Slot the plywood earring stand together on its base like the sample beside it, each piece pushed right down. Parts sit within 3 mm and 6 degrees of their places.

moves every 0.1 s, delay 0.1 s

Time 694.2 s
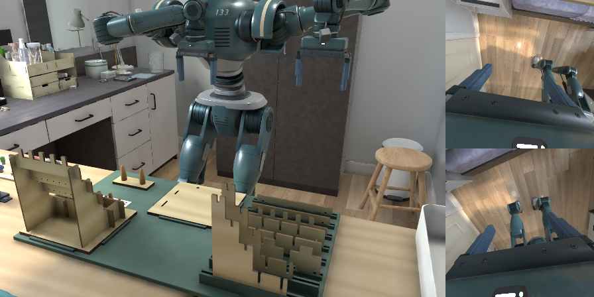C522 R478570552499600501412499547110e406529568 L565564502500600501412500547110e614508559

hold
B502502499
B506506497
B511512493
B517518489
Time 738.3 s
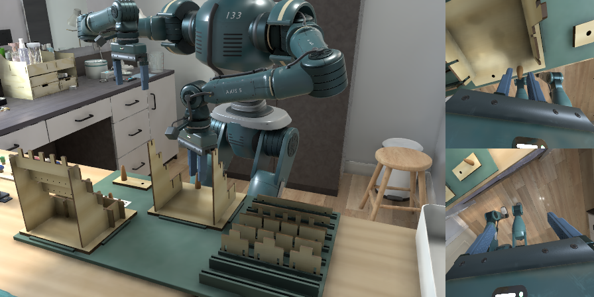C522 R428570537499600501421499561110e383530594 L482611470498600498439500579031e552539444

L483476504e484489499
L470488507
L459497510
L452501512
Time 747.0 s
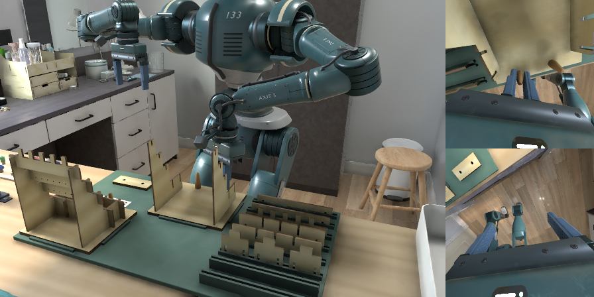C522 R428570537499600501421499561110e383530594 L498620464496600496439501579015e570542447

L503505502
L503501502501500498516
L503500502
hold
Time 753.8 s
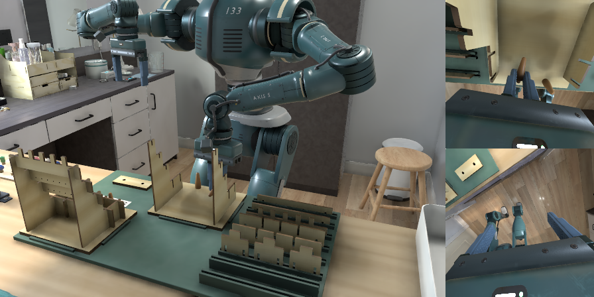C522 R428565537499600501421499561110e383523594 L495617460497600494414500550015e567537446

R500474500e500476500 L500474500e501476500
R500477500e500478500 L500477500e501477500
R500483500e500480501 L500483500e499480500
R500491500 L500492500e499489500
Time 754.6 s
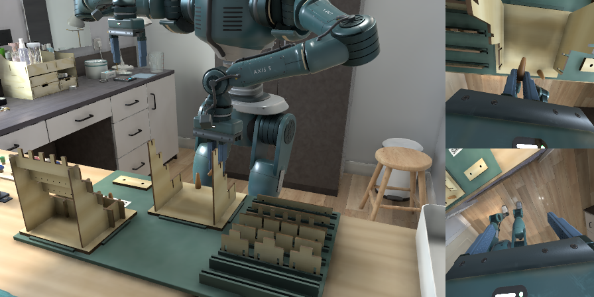C522 R428553537499600501421499561110e383512594 L495605460497600494414500550015e567526446

L508499499500503500500
L516498498500507499500
L526498498501510499500
L534498496501513499500
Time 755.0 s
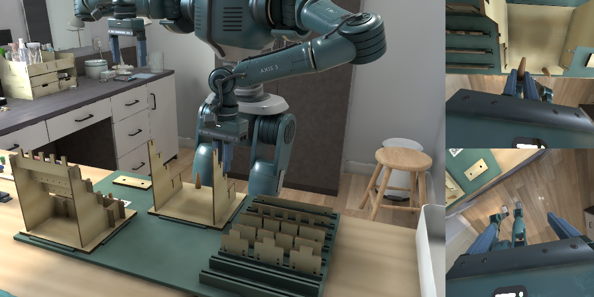C522 R428553537499600501421499561110e383512594 L502604459497600495419501558015e573525448

L540498494501516499500
L542498491500518498500
L541499488500518498500
L541500486501518499500
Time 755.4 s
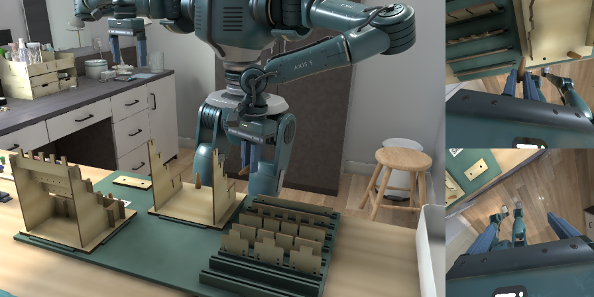C522 R428553537499600501421499561110e383512594 L520604455498600496437501577015e591520455

L540501483501518500500
L540502481500518500500
L539502481500518500500
L539502480500518500500
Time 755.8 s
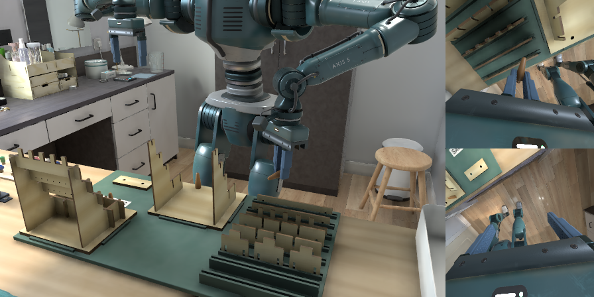C522 R428553537499600501421499561110e383512594 L537604447496600498460500592015e605516465

L539502480500518500500
L539502480500519500500
L538502480500519500500
L538502481500518500500
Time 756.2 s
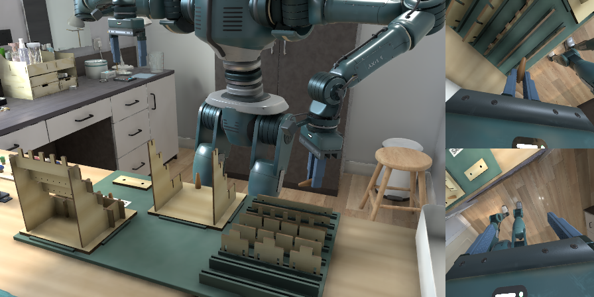C522 R428553537499600501421499561110e383512594 L555605438496600500487500599015e613513474

L539502481500518501500
L539502480500518501500e508498511
L539504479499518500500e506501508
L538507479499518500500
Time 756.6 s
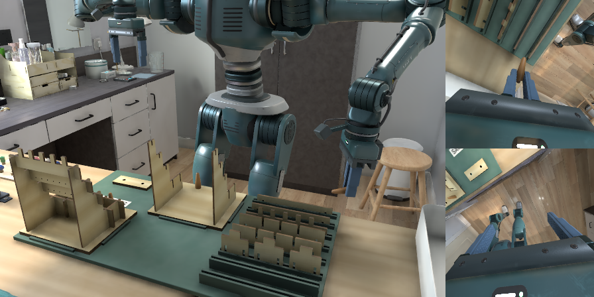C522 R428553537499600501421499561110e383513594 L572607429495600501513500599015e616512478

L534514480500515501500
L528522481500512501500
L522526483499509500500
L516526485499506500500
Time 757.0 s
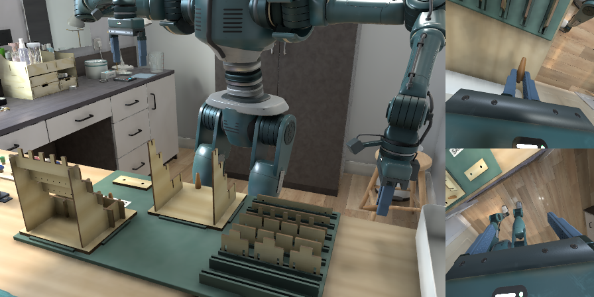C522 R428552537499600501421499561110e383513594 L585615421494600502532500595015e613514474

L511521489
L508515493500502499500e490503489
L504507497e494500493
hold
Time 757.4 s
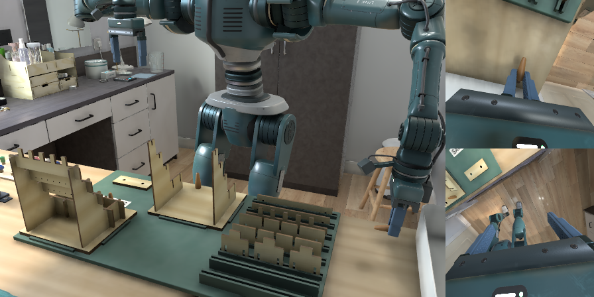C522 R428552537499600501421499561110e383512594 L589622417494600502535500594015e609516469

hold
R500500500
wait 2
L500506500
L500512500
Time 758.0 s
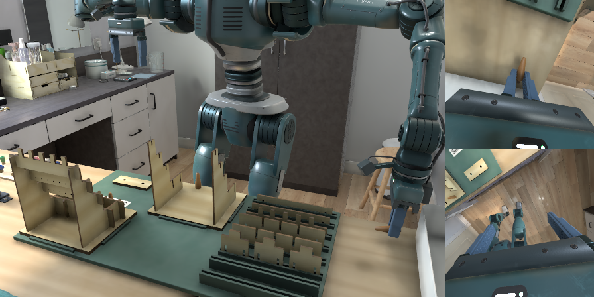C522 R428553537499600501421499561110e383512594 L589622417494600502535500594015e609516469

L500513500
L499511500
L500507500
L500502500500500500510
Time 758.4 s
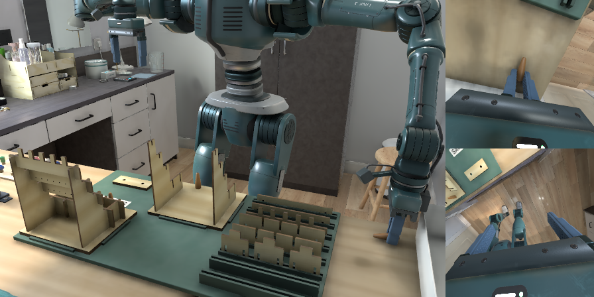C522 R428553537499600501421499561110e383512594 L588627417494600502535500594015e606518467

L500501500500500500509
hold
hold
hold
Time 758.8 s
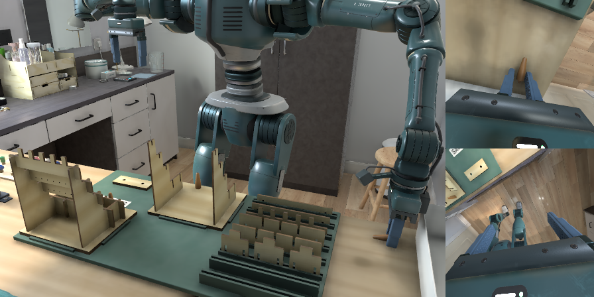C522 R428553537499600501421499561110e383512594 L588627417494600502535500594024e606518467

L501501501499500497500
L501500501497500493500
L500500501496500489500
L499499500495499486500
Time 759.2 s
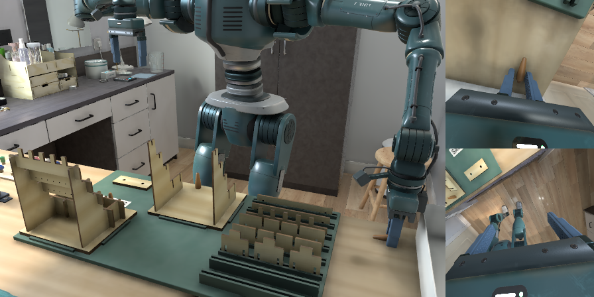C522 R428553537499600501421499561110e383512594 L589627418502600499535500594024e606518467

L499499500494499484500
L500499500494500484500e493501492
L500499500494500484500
L500499500494500484500
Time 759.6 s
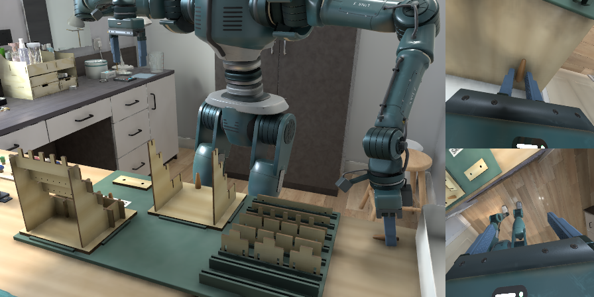C522 R428553537499600501421499561110e383512594 L588627418525596490535501594024e604518464

L500499500495500484500
L500499500495499484500
L500499500494499484500
L500499500494500484500
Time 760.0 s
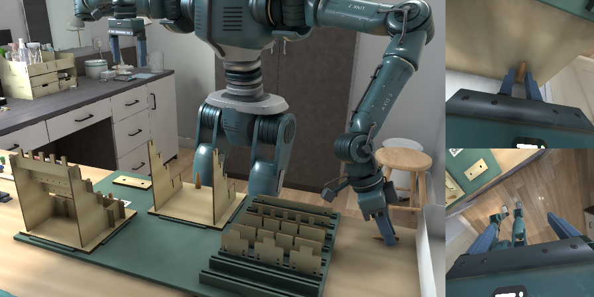C522 R428553537499600501421499561110e383512594 L588626417548586482535500594024e597522459

L500500501494500484500
L500500501495500484500
L500500500496500487500
L500500500497499492500
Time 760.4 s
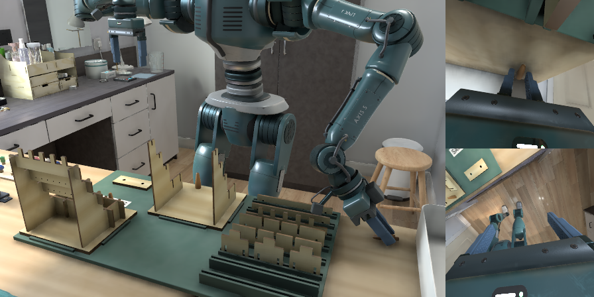C522 R428553537499600501421499561110e383512594 L588626418567570475535500594024e589527455

L500500500498499496500
hold
hold
hold
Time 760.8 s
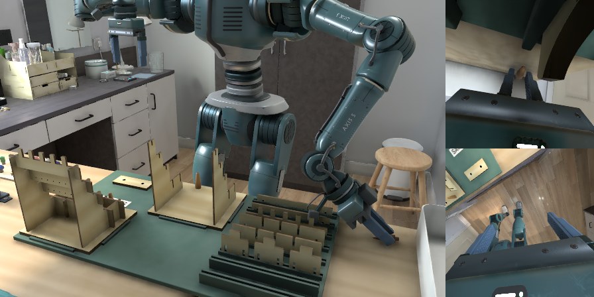C522 R428553537499600501421499561110e383512594 L588626417571565473534501594024e587528454

hold
L501502500
L502503499500500500477
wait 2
L501503498500501501500
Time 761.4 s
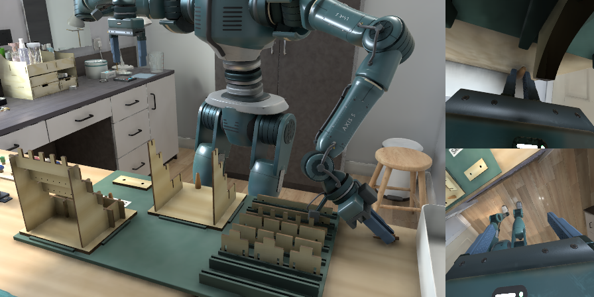C522 R428553537499600501421499561110e383512594 L588626418571565474534500594015e587528454

L501503499
hold
hold
L501495499
L501487499
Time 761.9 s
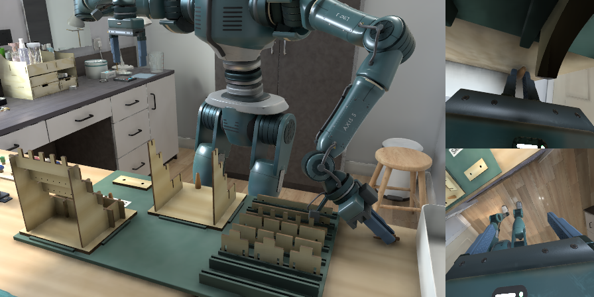C522 R428553537499600501421499561110e383512594 L588625418571566473535500594015e588527454

L497477502500499502500
L492473506499498505500
L484479511499496509500
L477487515499494513500
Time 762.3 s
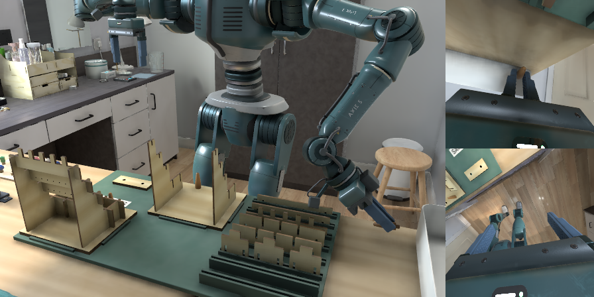C522 R428553537499600501421499561110e383512594 L586616419567570474533503594015e595521458

L473492518499493515500
L471494519500492516500
L471495519500492516500
L471494519500492516500
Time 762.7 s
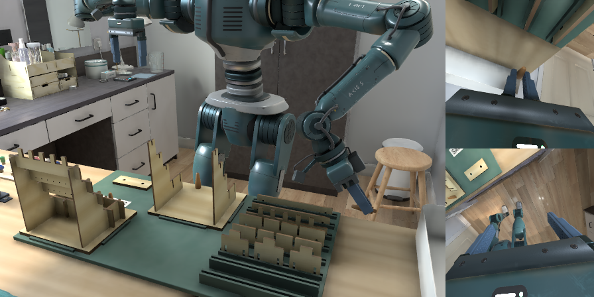C522 R428553537499600501421499561110e383512594 L574612427552583480520510597015e600519461

L471494519501491515500
L471494519502491515500
L470494519502491515500
L470493519502491516500
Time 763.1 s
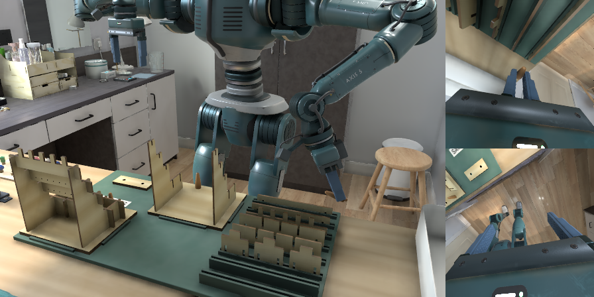C522 R428553537499600501421499561110e383512594 L561609436533593487504512599015e603517464

L471493519503491515500
L471493519503491515500
L472493519504491514500
L474494517504491513500
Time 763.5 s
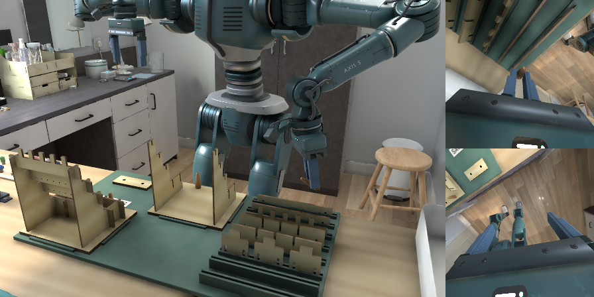C522 R428553537499600501421499561110e383512594 L548606445512599495488507599015e605516466

L480495513503493509500
L487497508502496506500
L494499504
L499500502501499501500
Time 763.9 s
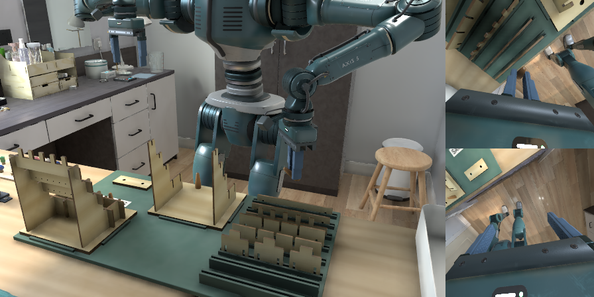C522 R428553537499600501421499561110e383512594 L540604449500600499479501598015e606516466

hold
L501500499500500500500
hold
L500500500
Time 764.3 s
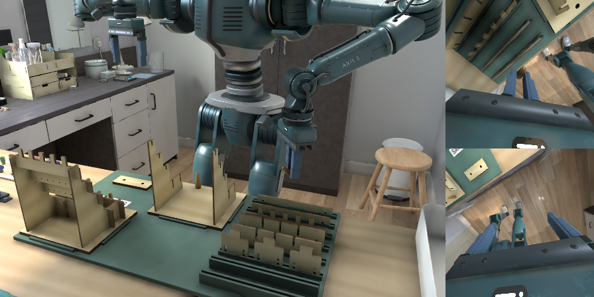C522 R428553537499600501421499561110e383512594 L540604450500600500478500598015e606516466

hold
hold
L494500504498498503500
L488501507496496506500
L482502510493494508500
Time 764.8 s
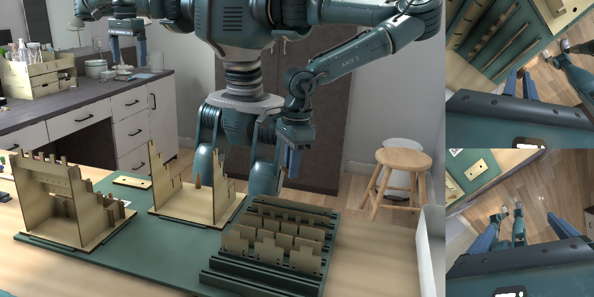C522 R428553537499600501421499561110e383512594 L537604451495600497475502597015e606516467

L477502513492492511500
L475502515492491513500
L475501515492491514500
L474501515493492514500
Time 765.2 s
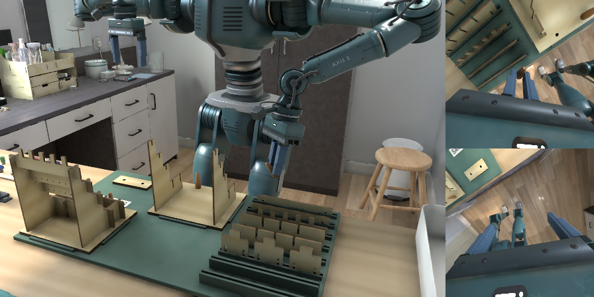C522 R428553537499600501421499561110e383512594 L527605458479596483462508592015e606517466

L474502514493492514500e490507491
L474502511493491514500
L473502507494492515500
L474504505494492515500
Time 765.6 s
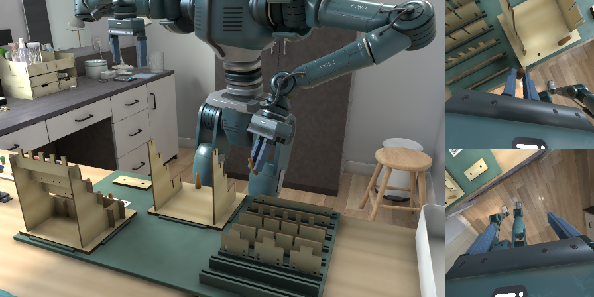C522 R428553537499600501421499561110e383512594 L515606463461587471449507586015e600522462

L474505502494492515500
L473506500495493516500
L473507499495493516500
L477512498496494513500
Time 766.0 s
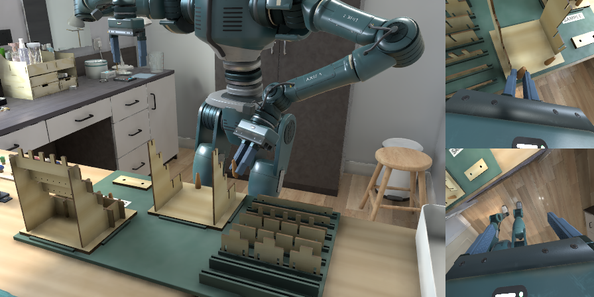C522 R428553537499600501421499561110e383512594 L504609464447574459439500579015e593532459

L483516498497496510500
L491517499498498506500
L497515500e492509499
L499508500
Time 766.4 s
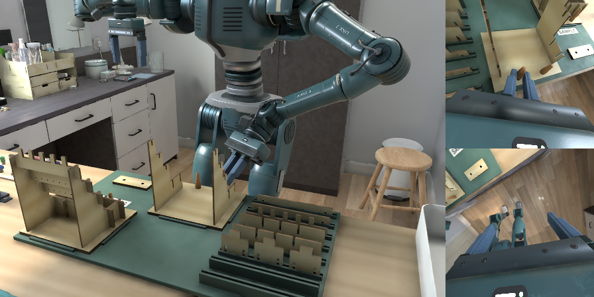C522 R428552537499600501421499561110e383512594 L499616464441567455436496577015e588539458

hold
hold
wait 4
L500501501
L500502502501500500500
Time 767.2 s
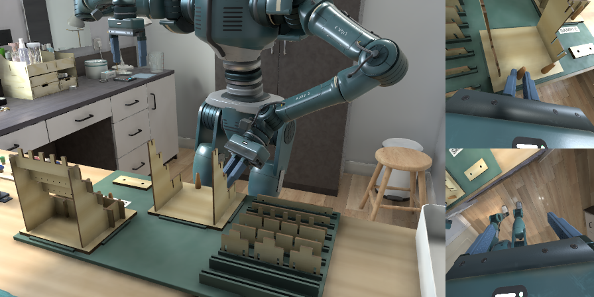C522 R428553537499600501421499561110e383512594 L499617464441567455436496577015e587540458

L500503502502500500500
L500503501502500500500
L500502501
L500502500
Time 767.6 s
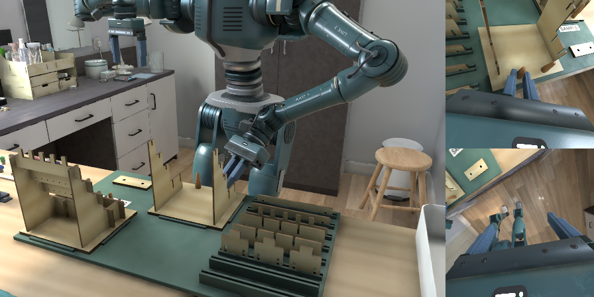C522 R428553537499600501421499561110e383512594 L499618464441568456436494577015e587540458

L500502500
L500503500
L500503500
L500503500
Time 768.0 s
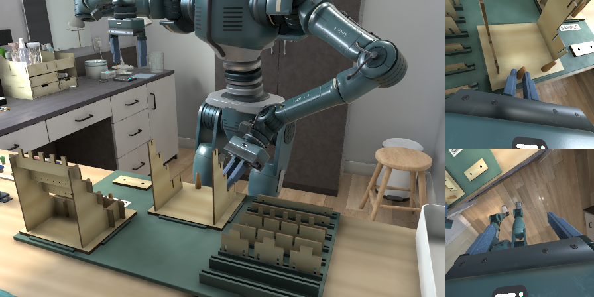C522 R428553537499600501421499561110e383512594 L498619464441568456436494577015e587540458

hold
hold
L501504501
L501506501
L501508501
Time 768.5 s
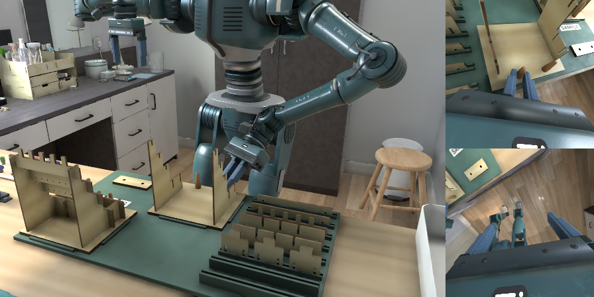C522 R428553537499600501421499561110e383512594 L498619464441568456436494577015e587541458

L501508501
L501508501
L501507501
L501506501
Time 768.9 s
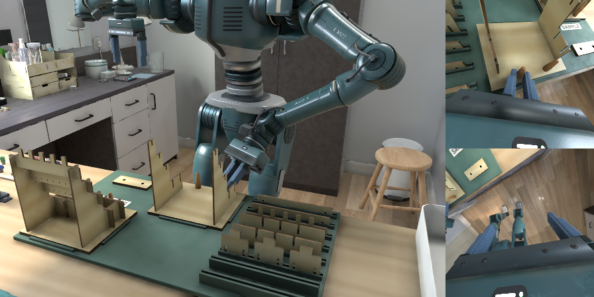C522 R428553537499600501421499561110e383512594 L498620464441567456436494577015e586542459

L501506501
hold
hold
L501503501
L501500501501500499512
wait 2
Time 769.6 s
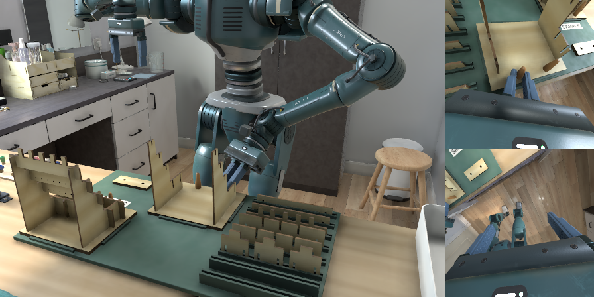C522 R428553537499600501421499561110e383512594 L499620464441568456436495577023e586542459

hold
hold
hold
L504493503
L509486507
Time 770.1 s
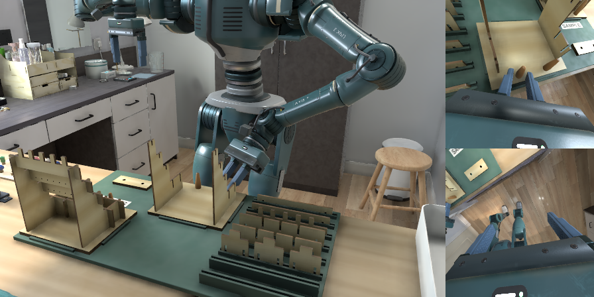C522 R428553537499600501421499561110e383512594 L499620465441568456436494577027e587541459

L514480510500501498500
L518477510500503496500
L518482504500506491500
L517491498500508487497
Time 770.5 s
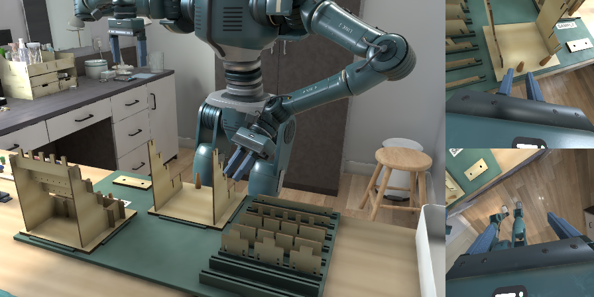C522 R428553537499600501421499561110e383512594 L506611468443571458438498579027e595533461

L515496495501510485500
L514498494501511485500
L514498494501511485500
L514498494502512485500e503484499
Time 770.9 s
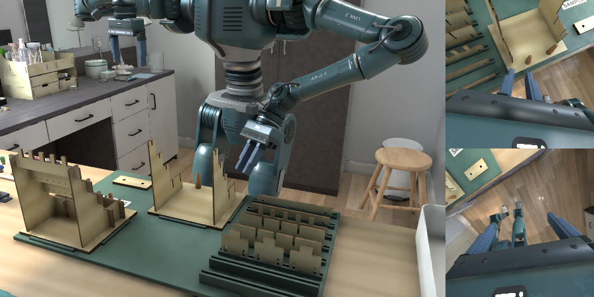C522 R428553537499600501421499561110e383512594 L512609466455582466452509587024e599525461

L514498494503512485500
L514498493503512486497
L515498494503513486500
L515497494503513487500
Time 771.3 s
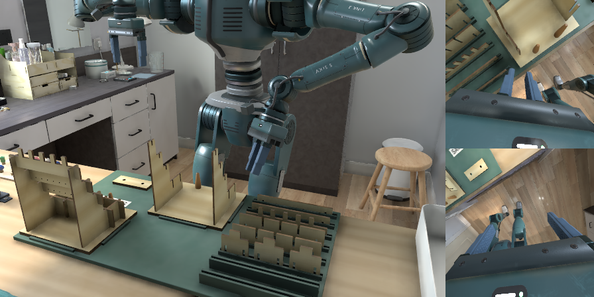C522 R428553537499600501421499561110e383512594 L519608463468592477472514595021e600520461

L515497494504513487500
L514497494505514487500
L514497494506514488500
L515498494506514489497
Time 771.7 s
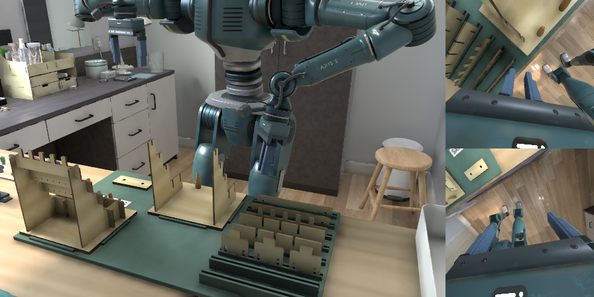C522 R428553537499600501421499561110e383512594 L525607460483598488495511599021e601517462

L516499492506514489500
L517500489505515490500
L520504482504516493500
L522509476502517495500
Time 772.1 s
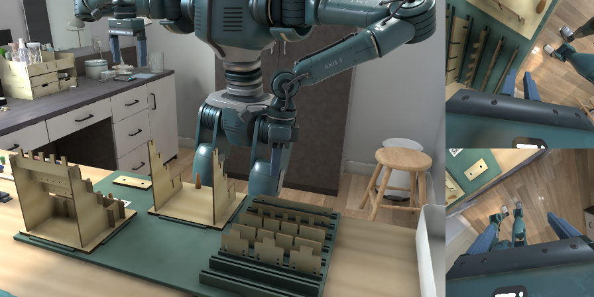C522 R428553537499600501421499561110e383512594 L532606456496600498518502598018e601516462

L520514476501515498500
L516517480500511499500
L509517487500507500500
L503516495500503500500
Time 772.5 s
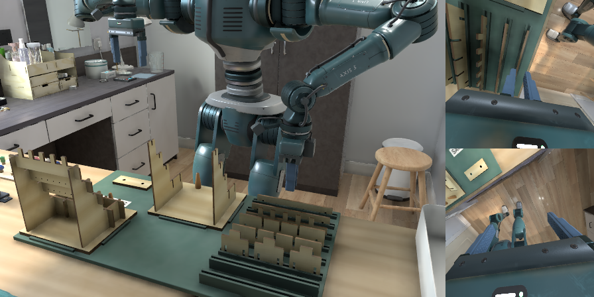C522 R428553537499600501421499561110e383512594 L540613446500600500537500593018e602517462

L501510499
hold
hold
hold
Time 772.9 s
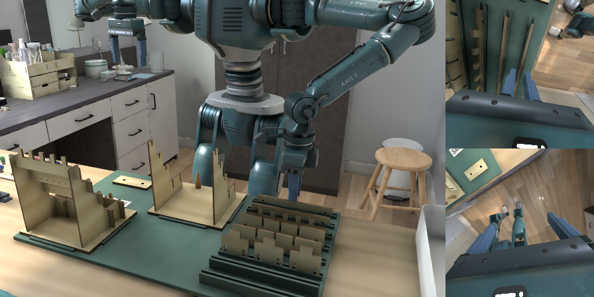C522 R428553537499600501421499561110e383512594 L541616445500600500538500592018e601518461

hold
L499505500
L499510500501500500500e491500493
L500511500e492500494
L500509500
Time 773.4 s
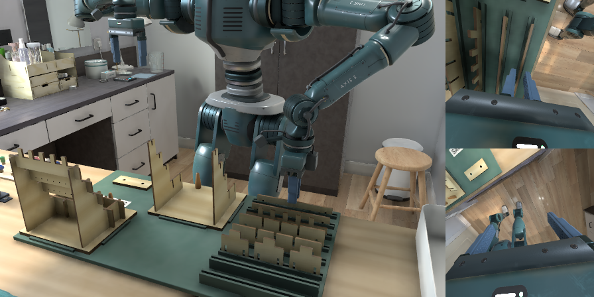C522 R428552537499600501421499561110e383512594 L541619445500600501538499592018e598518460

L500506501
hold
hold
L500500500500500500483
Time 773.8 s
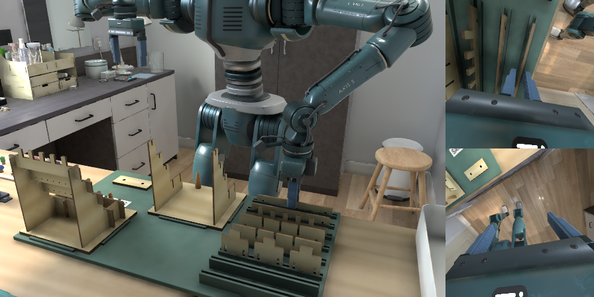C522 R428553537499600501421499561110e383512594 L541621445500600501538499592018e598518459

hold
hold
hold
hold
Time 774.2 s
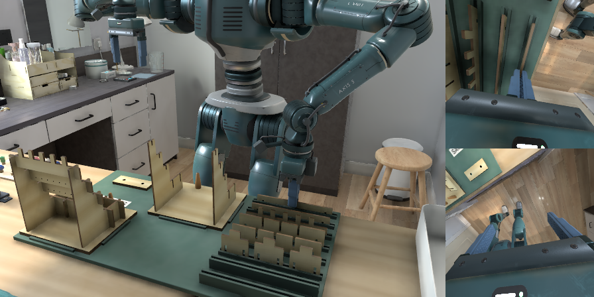C522 R428553537499600501421499561110e383512594 L541621445500600501538499592003e598518459

hold
L500492500
L500482500
L500473500
L498467500
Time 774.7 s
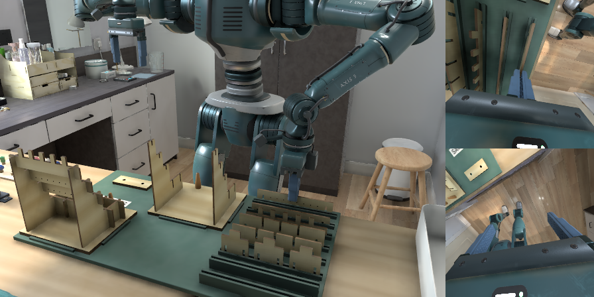C522 R428553537499600501421499561110e383512594 L541614445499600501538499592003e601516462

L491464500
L482464501
L471471501
L461479501
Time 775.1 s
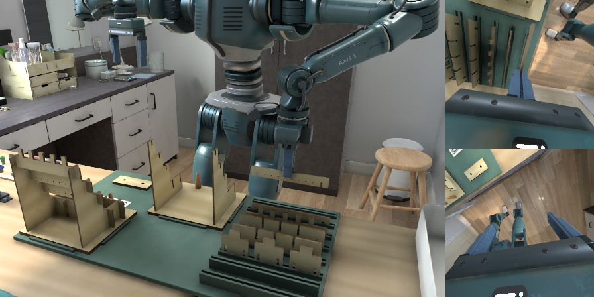C522 R428553537499600501421499561110e383512594 L533599446499600501538499592003e601514461

L454486501
L451490501e457496473
L450491501499500500500e455495476
L450491501e455497480
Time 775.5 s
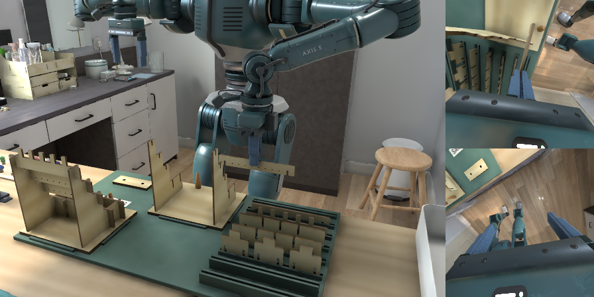C522 R428553537499600501421499561110e383512594 L512594446500600500538500592003e583513450

L450492502e453497483
L451493502
L456493501
L462494501
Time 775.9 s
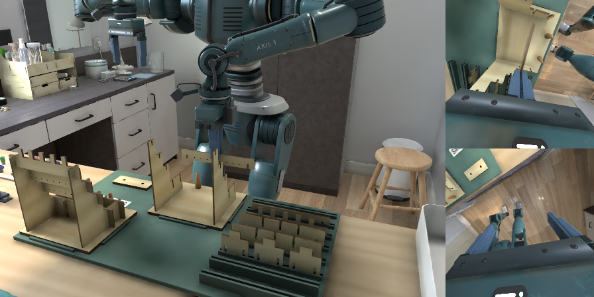C522 R428553537499600501421499561110e383512594 L490590447500600500538500592003e562512444

L472499501
L482504500
L491509500
L498512500
